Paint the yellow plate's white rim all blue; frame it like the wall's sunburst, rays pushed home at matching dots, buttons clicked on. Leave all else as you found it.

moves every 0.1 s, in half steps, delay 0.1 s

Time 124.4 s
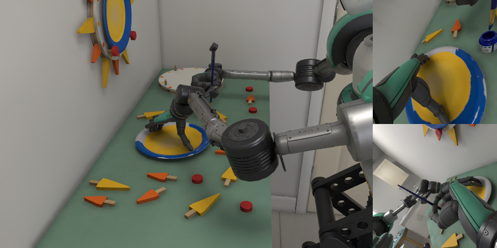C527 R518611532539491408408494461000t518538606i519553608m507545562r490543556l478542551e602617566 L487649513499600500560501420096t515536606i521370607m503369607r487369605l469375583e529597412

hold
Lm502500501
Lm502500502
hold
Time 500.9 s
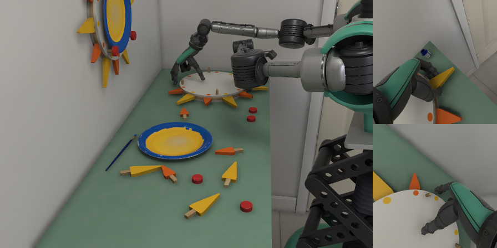C527 R498640623519598495405520522096t516488623i524606624m507606625r490540566l479539560e595592605 L561645612501600504464504407030t515474624i524430625m507429625r490457556l478458551e541589505

hold
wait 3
R505500497 L498500501t500487497i499507499m499506498
R510500497 L496500502t501477493i499511497m499511496r500500501l500500501
R514500497 L490500503t502471490i498515496m499514495
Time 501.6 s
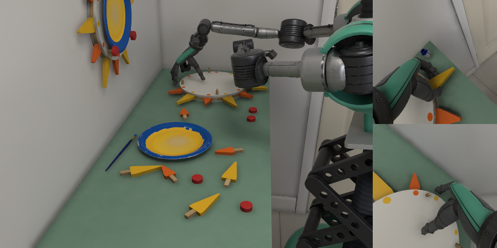C527 R498640623519598495404520522096t516488623i524606624m507606625r490540566l479539560e595592606 L561645612501600504464504407030t515474624i524430625m507429625r490457556l478458551e541588505

R513498498 L486500503t502471489
L481502503t501470489i498515496m499514495r500500499
R502500499 L481502503m499515495l501500499
hold
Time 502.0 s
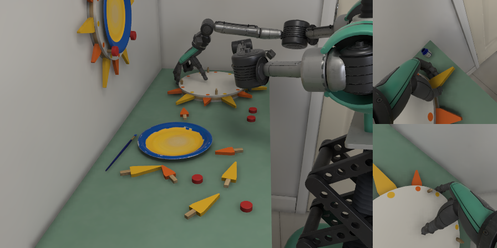C527 R501640622519598495404519522096t516488623i524607624m507607625r490540566l479539560e598593608 L560645612501600504464504407028t517473624i524431625m506429625r490457557l478458552e541589506

hold
Ri500497501m499497501
hold
Ri500495501m499496501
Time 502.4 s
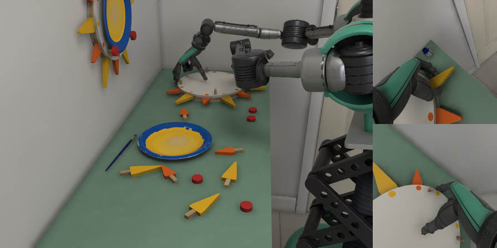C527 R500640622519598495404519522096t516488623i524609623m507609624r490540566l479539560e598593608 L559645613501600504464504407028t517473624i524430625m506429625r490458556l478458551e542589506

Ri500495502m500495501 Lt499472490m500515495
Ri500494502
Rm500494501
Ri500493502m500493501 L493502499
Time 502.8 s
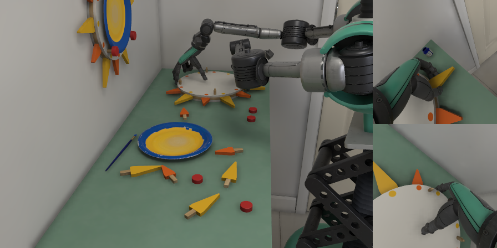C527 R500640622519598495404519522096t516488623i524609623m506609625r490540566l479539560e598593608 L559645613501600504464504407028t517473624i524430625m507429625r490458556l478458551e542589506

Rm500493502 L491502500
R506500499i499493502m500492502 L485502501
R509500500i499493503 L477502502
R509502500i499492503m500491502 L477502502
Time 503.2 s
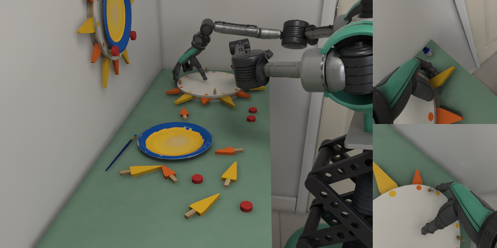C527 R500640622519598495404519522096t516488623i524609623m506610625r490540566l479539560e598593608 L558645613502600504464504407028t518473624i524430625m507429625r490458556l478458551e542589506

Ri499490503m500489502 Lt497472490
Ri499487504m500487502
Ri499486504m500486502
Ri498486504m500485502
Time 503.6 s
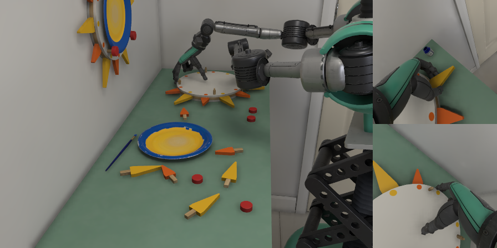C527 R500640622518598495404519522096t516488623i525610622m506612625r490540566l479539560e598593608 L558645613502600504464504407028t519472624i524430626m507429625r490458556l478458551e542589506

Ri498485504m500484502 Lt495472489i498517495
Ri498484505m500483502
Ri498482505m500482502
R511502499m500482502
Rm500481502
hold
Rm500480501 Lt494472489
hold
Rm500479501 L481502498
Lt500472489
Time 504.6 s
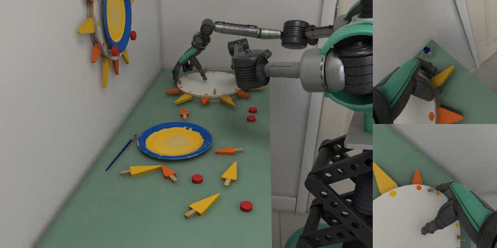C527 R500640622518598495404519522096t516488623i524608623m506609624r490540566l479539560e598593608 L558645614502600504464504407028t519472624i525430626m508429625r490458556l478458551e542589506

Rm500479501
Rm500478502
hold
Rm500478502
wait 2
Rm500478501 Lt496472489
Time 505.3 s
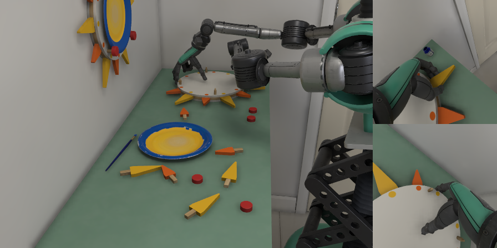C527 R500640622518598495404519522096t516488623i524607624m506607625r490540566l479539560e598593608 L558645614502600504463504407028t522472624i526429626m508429625r490458556l478458551e542589506

hold
hold
Rm500478501
hold
Rm500477501
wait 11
Rm501477501
hold
hold
hold
Ri497486503
Rm500477501
hold
hold
Rm500477501
hold
hold
Rm500478501
hold
R509502500 L481500498t497479493i497513497m498512496
R501500502m500478501 L490500498501498502500t499493498i499505499m499504499
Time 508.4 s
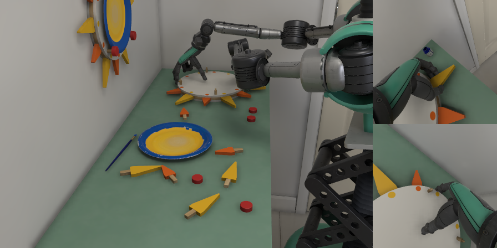C527 R500640622518598495404518522096t516488623i524605624m506606625r490540566l479539560e598593608 L558645613502600504463504407028t522472624i526429626m508428625r490458556l478458551e542590506

R491494504 L499500498501500502500t500501500i500499500m500499500
R490474503 L504500498t499501500i500499500m501499500
R497452504501500502500t499508502i500493502m500492500 L505498497t498502500i500498500m501498500
R513436518503494505500t499514502i501502500m500505499 L507492496t498502500i500498500m500498500e496488500
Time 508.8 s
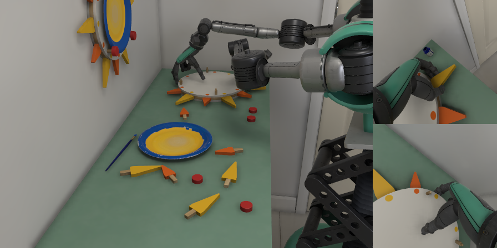C527 R498639623519598495404520522094t516488623i522596626m506596627r490540566l479539560e595591606 L558645613502600504463504407032t524474624i526427626m507427626r490458556l478458551e542590506

R529438541502486508500t499517502i502507499m500513499 L510484497t497507500i500495500m500495500r500501502l500501501
R548460566502476513500t500512500i501507498m500512499 L508474498t496512501i499492500m499491500r500503503
R564486585501468515500t500510500i501504499 L508468498499498498500t493501501i498505500m499504500r500502510l501503509
R570500593500466518500t500509499e576514550 L499466494499488498500t495494500i498506499m499505499l501502508
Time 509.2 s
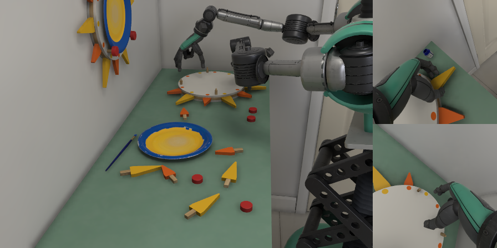C527 R503628630514599498402514513082t515504625i523599626m506602626r490540566l479539560e601589612 L560642613501600504463504407043t521480624i526422626m507422626r490459557l478459551e541587506

R565500588500468518500t500510500i500501500e566508539 L488472488498478501500t498482497i498512498m499511498r500499504l501501505
R553502568500476513500t500510500 L475478481498468501500t499497500i499503500m500502500r500500502l500500502
R535500545500484509500t500510500 L467486478500462500500t499498500i500501500m500501500r500500501
R518500523500492504500t500500499i500499500m500499500 L464490477500460500500t499506501m500501501e480492472
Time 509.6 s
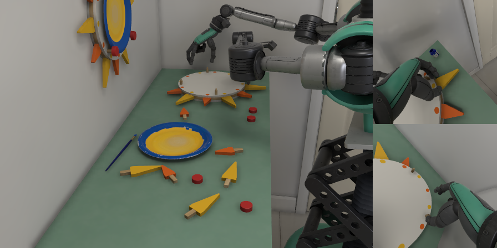C527 R515628647502600501400502492073t515515625i524601626m506604626r490540566l479539560e614592620 L557637611501600503476503403025t516470623i523431625m506429624r490460565l479461558e538582503

Rt501508498i500492501m500492500r500500498l500500498 L465490479498460501500e484496477
Rt500502500i500496500m500496500r499500500l500501500 L466490481497460499500t500503500m500501500e487492482
Rt500501501i500493500m500492500r500500501l500500501 L465490479498460501500e488484484
Rt500500501i500492499m500490500r500500501l500500501 L465492479498460501500e490482485
